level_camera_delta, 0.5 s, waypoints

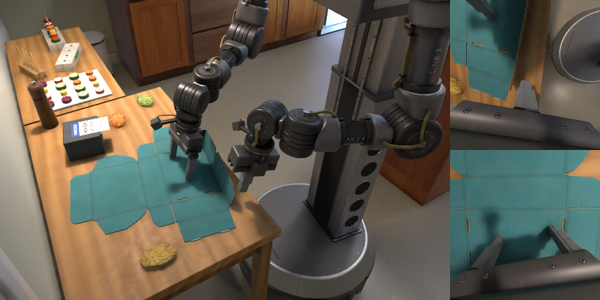R -141 691 750, -22 97 -13, -52 0 85, 96. L 33 660 629, -25 97 -4, 92 25 31, 0. Base. Camera 707, -1 65 76, 100 2 0

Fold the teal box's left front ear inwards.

R500513501503500501501 L471501493501500500520 B500500500
